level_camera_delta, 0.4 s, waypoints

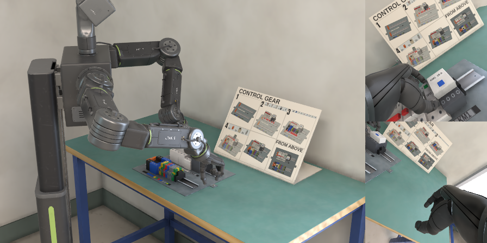R 88 823 1639, 0 100 1, 83 0 56, 21, tips 12 16 104, 12 62 105, 5 37 62, -9 34 56, -18 33 50. L 51 905 2050, 13 98 -15, -76 1 -65, 26, tips 12 -13 105, 12 -65 105, 5 -38 53, -8 -36 47, -18 -35 42. Base. Camera 973, 0 35 94, 100 1 0

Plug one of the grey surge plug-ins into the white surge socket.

R500500500500500500501t500500500i500500500m500500500r500500500l500500500 L500479500500500500504t500503500i500497500m500500500r500501501l500500500 B500500500
